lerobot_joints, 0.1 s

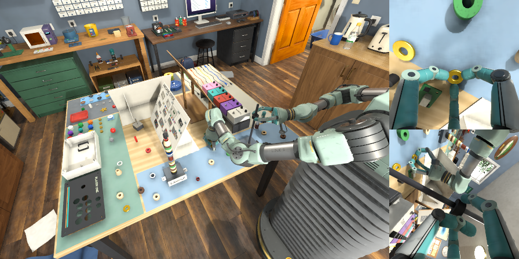R joints 58 18 -94 109 -21 -32 94, 455 192 223, 42 90 -7, 2 7 100, 36, tips 0 29 102, 22 11 148, -22 10 148. L joints 42 32 -28 63 80 -115 21, 555 386 2, 0 0 -100, -91 42 0, 26, tips 0 23 132, 17 -9 132, -17 -10 132. Torso joints 417. Base. Camera -76 753 857, 66 -27 -70, -42 -90 -5
{"right_j1.pos": 57.6, "right_j2.pos": 17.9, "right_j3.pos": -93.5, "right_j4.pos": 109.3, "right_j5.pos": -20.5, "right_j6.pos": -32.4, "right_j7.pos": 94.4, "right_grip.pos": 25, "right_thumb_x.pos": 0.0, "right_thumb_y.pos": 28.8, "right_thumb_z.pos": 101.9, "right_index_x.pos": 22.2, "right_index_y.pos": 10.7, "right_index_z.pos": 148.1, "right_middle_x.pos": -21.9, "right_middle_y.pos": 9.9, "right_middle_z.pos": 148.2, "left_j1.pos": 41.8, "left_j2.pos": 32.1, "left_j3.pos": -28.4, "left_j4.pos": 63.4, "left_j5.pos": 80.0, "left_j6.pos": -115.3, "left_j7.pos": 20.8, "left_grip.pos": 18, "left_thumb_x.pos": 0.0, "left_thumb_y.pos": 23.3, "left_thumb_z.pos": 132.2, "left_index_x.pos": 17.2, "left_index_y.pos": -9.4, "left_index_z.pos": 132.5, "left_middle_x.pos": -16.9, "left_middle_y.pos": -9.7, "left_middle_z.pos": 132.3, "t1.pos": 417.4, "forward.pos": 0.0, "left.pos": 0.0, "turn_left.pos": 0.0}

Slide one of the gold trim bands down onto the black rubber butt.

{"right_j1.pos": 57.5, "right_j2.pos": 18.0, "right_j3.pos": -93.5, "right_j4.pos": 109.5, "right_j5.pos": -20.7, "right_j6.pos": -32.4, "right_j7.pos": 94.4, "right_grip.pos": 15, "right_thumb_x.pos": 0.0, "right_thumb_y.pos": 28.7, "right_thumb_z.pos": 101.9, "right_index_x.pos": 15.9, "right_index_y.pos": 10.4, "right_index_z.pos": 146.3, "right_middle_x.pos": -15.7, "right_middle_y.pos": 8.9, "right_middle_z.pos": 146.1, "left_j1.pos": 42.1, "left_j2.pos": 32.7, "left_j3.pos": -28.3, "left_j4.pos": 65.1, "left_j5.pos": 81.7, "left_j6.pos": -117.6, "left_j7.pos": 22.7, "left_grip.pos": 7, "left_thumb_x.pos": 0.0, "left_thumb_y.pos": 20.7, "left_thumb_z.pos": 131.2, "left_index_x.pos": 12.5, "left_index_y.pos": -7.1, "left_index_z.pos": 129.8, "left_middle_x.pos": -12.8, "left_middle_y.pos": -7.1, "left_middle_z.pos": 129.7, "t1.pos": 417.4, "forward.pos": -0.1, "left.pos": 0.0, "turn_left.pos": 0.0}
